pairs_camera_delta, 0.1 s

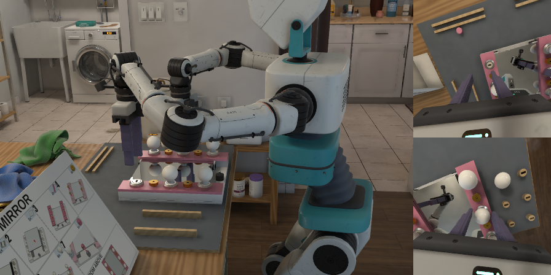R -80 22 1560, 2 94 34, 57 -29 77, 57. L -202 52 1292, 2 94 35, 23 -35 91, 54. Base. Camera 651, -2 -94 -35

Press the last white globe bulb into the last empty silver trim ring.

R: position x=+0 y=-11 z=-4 | L: position x=+2 y=-3 z=+12 rotation rx=+0.0 ry=+0.0 rz=+0.0 grip=+8 | base forward=+0 left=+0 turn_left=+0.0
